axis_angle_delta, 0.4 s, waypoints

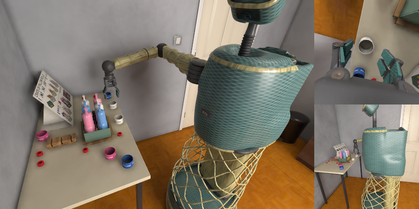R 483 -676 109, 0 1 -100, 100 -9 0, 77. Base. Camera 743 433 737, -44 -72 -54, -87 49 5

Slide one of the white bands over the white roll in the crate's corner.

position: 0.1 -0.9 -3.4; rotation: -0.84 -0.54 -0.07 0.4
base: 0.0 0.0 0.0
